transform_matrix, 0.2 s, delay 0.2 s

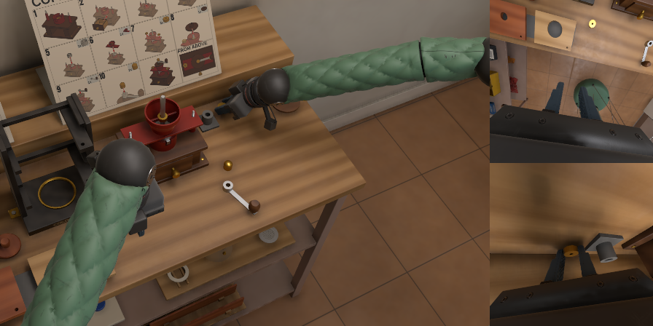R 935 146 799, 49 37 -79, -61 80 0, 26. L 508 508 1062, 0 1 -100, 12 -99 0, 30. Camera -17 624 2065, 49 -30 -82, -36 -93 12
right matrix: -0.627 -0.606 0.489 0.935 -0.480 0.795 0.370 0.146 -0.613 -0.003 -0.790 0.799; gripper: 0.026
left matrix: 0.992 0.125 0.003 0.508 0.125 -0.992 0.005 0.508 0.003 -0.005 -1.000 1.062; gripper: 0.030

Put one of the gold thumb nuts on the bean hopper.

right matrix: -0.551 -0.714 0.431 0.923 -0.565 0.700 0.437 0.159 -0.614 -0.003 -0.789 0.845; gripper: 0.016
left matrix: 0.992 0.125 0.003 0.508 0.125 -0.992 0.005 0.508 0.004 -0.005 -1.000 1.062
